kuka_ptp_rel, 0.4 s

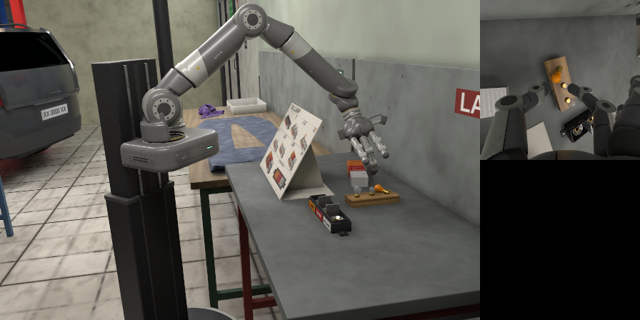R joints -52 46 -8 89 -50 49 122, 612 383 104, 47 -22 -86, 38 -82 42, 30, tips 0 -28 175, 30 124 157, 0 25 178, -30 124 157. Torso joints 836. Base. Camera 1048 -925 533, -58 77 -28, 81 58 -6

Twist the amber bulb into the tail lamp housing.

PTP_REL {A1 0.29, A2 1.02, A3 -0.13, A4 0.12, A5 0.44, A6 -1.97, A7 1.79}
GRIP(31.0)
